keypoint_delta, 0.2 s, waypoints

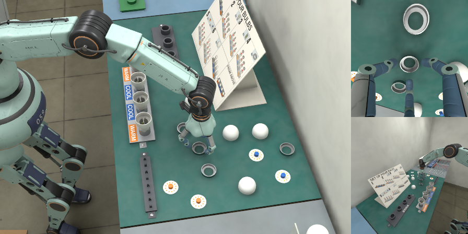R 54 1227 857, -1 100 0, 99 1 15, 58, tips 0 -37 147, 32 19 147, -32 18 147. Base. Camera 1265, -2 78 62, 100 2 0

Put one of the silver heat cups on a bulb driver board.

R499502500505501501496501500t500500500i500500500m500500500
